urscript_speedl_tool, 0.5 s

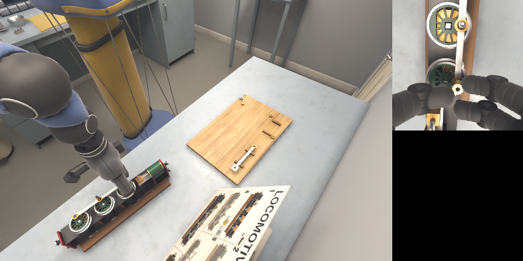R -231 529 234, 1 100 2, -66 -1 75, 3, tips 0 -15 159, 15 13 161, -15 6 158. Camera 633, -3 79 61, 100 3 0

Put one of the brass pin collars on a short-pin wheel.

speedl(in_tool([0.001, 0.000, 0.011, 0.00, 0.00, 0.00]), a=5)
rq_move(255)
set_thumb([0.000, 0.000, 0.000])
set_index([0.000, 0.000, 0.000])
set_middle([0.000, 0.000, 0.000])
